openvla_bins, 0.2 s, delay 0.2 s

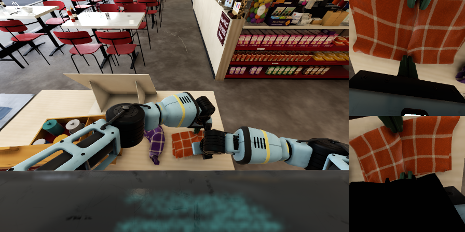R 128 170 620, -3 39 92, 99 -8 7, 8. L 119 82 691, 0 57 82, -100 0 0, 2. Base. Head 0 52. Camera 623, 0 -62 -78

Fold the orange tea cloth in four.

129 130 131 128 128 128 10 128 130 131 128 128 128 0 128 128 128 128 128
